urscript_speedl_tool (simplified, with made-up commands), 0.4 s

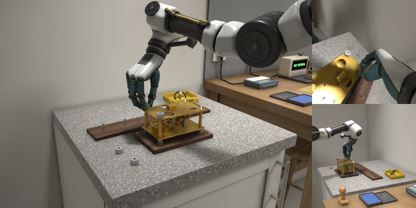R -27 252 737, 0 100 0, -68 0 -73, 14, tips 15 31 125, 24 60 126, 6 59 126, -10 41 66, -21 39 59. Base. Camera 1227, 0 32 95, 100 0 0

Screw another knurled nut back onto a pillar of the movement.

speedl(in_tool([0.004, -0.002, -0.002, 0.01, 0.01, 1.45]), a=5)
rq_move(255)
set_thumb([0.003, 0.019, -0.006])
set_index([-0.001, -0.006, -0.003])
set_middle([0.000, -0.010, -0.005])
set_ring([0.000, 0.000, -0.012])
set_little([0.001, -0.001, -0.008])
set_base([0.000, 0.000, 0.000])
